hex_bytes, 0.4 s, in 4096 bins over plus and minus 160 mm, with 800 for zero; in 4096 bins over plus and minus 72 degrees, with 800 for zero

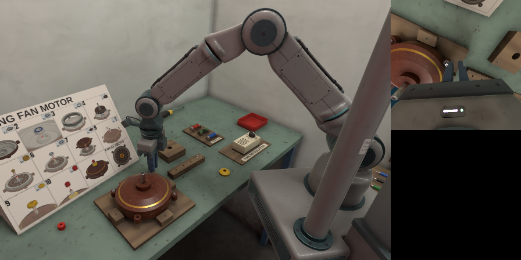R -114 528 653, 0 100 -1, 26 1 97, 12. Camera 590, 3 51 86, 100 -5 0

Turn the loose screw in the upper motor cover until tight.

80C7D0805800800802E4B
